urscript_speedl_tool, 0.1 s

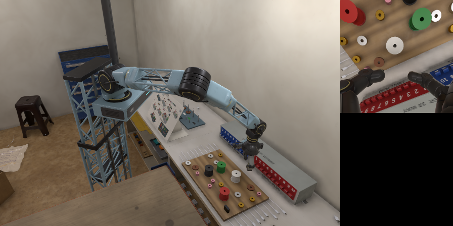R 426 1006 1029, -1 100 2, 6 -1 100, 47, tips 0 -36 158, 30 125 157, 0 34 160, -30 125 157. Base. Camera 1156, -1 53 85, 100 2 0

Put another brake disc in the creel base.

speedl(in_tool([-0.078, -0.177, 0.131, 0.00, 0.00, 0.00]), a=5)
rq_move(176)
set_thumb([0.000, 0.000, 0.000])
set_index([0.000, 0.000, 0.000])
set_middle([0.000, 0.000, 0.000])
set_ring([0.000, 0.000, 0.000])
set_base([0.000, 0.000, 0.00])
